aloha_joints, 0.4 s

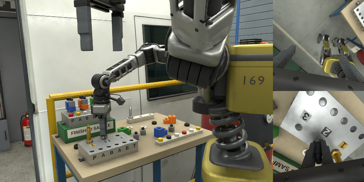R joints 95 25 -113 94 -87 68 -128, 449 -90 79, 0 0 -100, -27 96 0, 15. L joints 16 129 27 126 -33 96 -136, 225 257 411, 0 0 -100, 0 -100 0, 110. Torso joints 444. Base. Camera 0 643 391, 37 -91 -17, -93 -37 -2
[0.280, 2.254, 0.473, 2.202, -0.571, 1.684, -2.372, 1.00, 1.650, 0.434, -1.976, 1.635, -1.519, 1.194, -2.238, 0.14, 0.444, 0.000, 0.000, 0.000]

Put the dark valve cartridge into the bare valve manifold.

[0.279, 2.246, 0.464, 2.224, -0.582, 1.668, -2.365, 1.00, 1.633, 0.429, -1.982, 1.627, -1.535, 1.183, -1.299, 0.00, 0.452, 0.000, 0.000, 0.000]
